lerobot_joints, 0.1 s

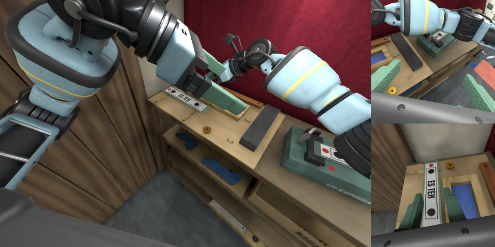R joints 115 11 -74 52 -75 51 -35, 725 43 148, 32 75 -58, 92 -39 -1, 35. L joints 107 26 -41 121 -95 80 14, 440 -9 295, 22 -79 -58, -96 -26 0, 110. Torso joints 347. Base. Camera 212 16 427, 67 14 -73, 20 -98 0
{"right_j1.pos": 115.4, "right_j2.pos": 10.8, "right_j3.pos": -74.0, "right_j4.pos": 52.4, "right_j5.pos": -75.2, "right_j6.pos": 50.9, "right_j7.pos": -35.2, "right_grip.pos": 32, "left_j1.pos": 106.7, "left_j2.pos": 25.8, "left_j3.pos": -41.5, "left_j4.pos": 120.8, "left_j5.pos": -94.8, "left_j6.pos": 79.6, "left_j7.pos": 13.7, "left_grip.pos": 100, "t1.pos": 347.2, "forward.pos": 0.0, "left.pos": 0.0, "turn_left.pos": 0.0}

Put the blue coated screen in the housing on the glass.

{"right_j1.pos": 113.7, "right_j2.pos": 10.5, "right_j3.pos": -75.9, "right_j4.pos": 50.9, "right_j5.pos": -78.6, "right_j6.pos": 45.4, "right_j7.pos": -31.5, "right_grip.pos": 32, "left_j1.pos": 106.7, "left_j2.pos": 25.9, "left_j3.pos": -41.5, "left_j4.pos": 120.9, "left_j5.pos": -94.7, "left_j6.pos": 79.6, "left_j7.pos": 13.8, "left_grip.pos": 100, "t1.pos": 347.2, "forward.pos": 0.0, "left.pos": 0.1, "turn_left.pos": 0.0}
